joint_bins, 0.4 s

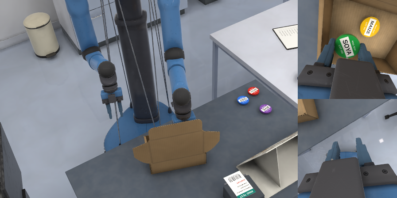R joints -25 0 116 -5 -95 13, 471 -60 146, 36 6 -93, 17 -99 0, 40. L joints 4 19 83 -1 -95 9, 582 255 90, 14 3 -99, 23 -97 0, 56. Torso joints 724. Base. Camera 1687 249 1412, -72 -9 -69, -2 99 -11

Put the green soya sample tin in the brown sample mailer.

128 128 128 128 128 128 108 128 128 91 127 165 127 124 128 128 128 128
